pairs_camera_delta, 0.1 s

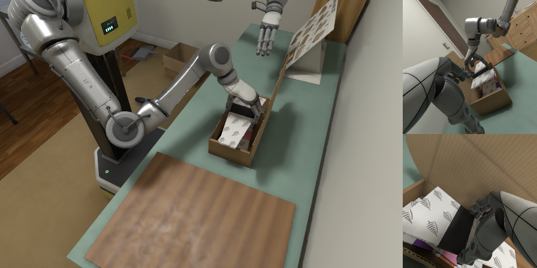R 145 -73 856, -1 65 76, 91 32 -26, 85, tips 10 -1 134, 25 101 136, 6 99 135, -11 98 131. L 239 -334 968, -11 90 43, 25 -39 89, 104, tips 9 11 133, 25 -111 135, 6 -113 134, -11 -114 131. Base. Camera 1525, 0 -65 -76

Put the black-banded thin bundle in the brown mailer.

R: position x=+18 y=-22 z=+25 rotation rx=+0.1 ry=+0.2 rz=-0.3 grip=-15 thumb thumb_x=+0 thumb_y=+47 thumb_z=-6 index index_x=-2 index_y=-26 index_z=-1 middle middle_x=+0 middle_y=-16 middle_z=-1 ring ring_x=+0 ring_y=-6 ring_z=+0 | L: position x=+0 y=+0 z=+0 thumb thumb_x=+0 thumb_y=+0 thumb_z=+0 index index_x=+0 index_y=-3 index_z=-1 | base forward=+0 left=+0 turn_left=+0.0
